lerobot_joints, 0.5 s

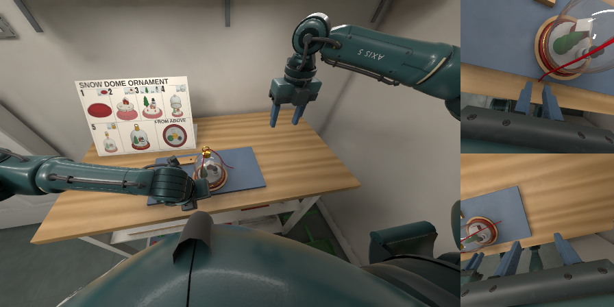R joints 102 51 -90 102 -81 98 -129, 459 -239 233, 1 0 -100, 0 -100 0, 60. L joints 79 30 -104 128 49 -78 106, 359 50 47, 34 -12 -93, 1 -99 14, 20. Torso joints 336. Base. Camera 108 -14 504, 67 -12 -73, -17 -99 0
{"right_j1.pos": 102.2, "right_j2.pos": 51.1, "right_j3.pos": -89.6, "right_j4.pos": 101.8, "right_j5.pos": -81.1, "right_j6.pos": 97.8, "right_j7.pos": -128.6, "right_grip.pos": 54, "left_j1.pos": 79.2, "left_j2.pos": 30.5, "left_j3.pos": -103.8, "left_j4.pos": 128.0, "left_j5.pos": 48.9, "left_j6.pos": -78.1, "left_j7.pos": 106.3, "left_grip.pos": 18, "t1.pos": 336.0, "forward.pos": 0.0, "left.pos": 0.0, "turn_left.pos": 0.0}

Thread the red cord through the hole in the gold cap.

{"right_j1.pos": 102.0, "right_j2.pos": 51.1, "right_j3.pos": -89.6, "right_j4.pos": 101.9, "right_j5.pos": -81.3, "right_j6.pos": 97.6, "right_j7.pos": -128.5, "right_grip.pos": 54, "left_j1.pos": 86.5, "left_j2.pos": 35.2, "left_j3.pos": -98.9, "left_j4.pos": 133.4, "left_j5.pos": 60.7, "left_j6.pos": -80.7, "left_j7.pos": 103.6, "left_grip.pos": 54, "t1.pos": 337.7, "forward.pos": 0.0, "left.pos": 0.0, "turn_left.pos": 0.0}
